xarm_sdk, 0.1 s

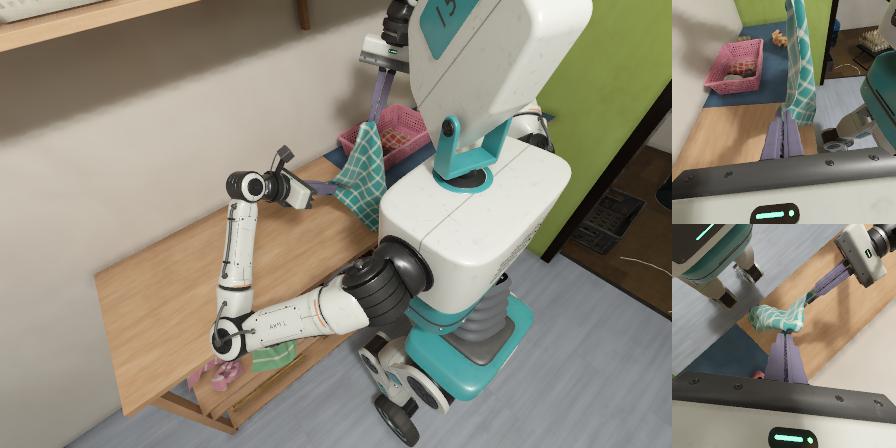R 357 -74 383, 9 28 -96, 78 58 24, 2. L 377 70 235, 2 -82 -57, -100 -2 0, 2. Base. Camera -118 419 773, 54 -38 -75, -66 -75 -9
right.set_servo_cartesian([357.2, -74.3, 382.5, 165.6, -9.2, 129.3])
right.set_gripper_position(14)
left.set_servo_cartesian([376.9, 70.4, 234.8, -179.6, -55.1, -88.9])
left.set_gripper_position(12)
base.move(0.0, 0.0, 0.0)

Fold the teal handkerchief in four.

right.set_servo_cartesian([354.9, -66.3, 371.4, 166.5, -12.1, 122.1])
right.set_gripper_position(0)
left.set_servo_cartesian([373.8, 104.1, 247.9, -180.1, -48.3, -89.5])
left.set_gripper_position(0)
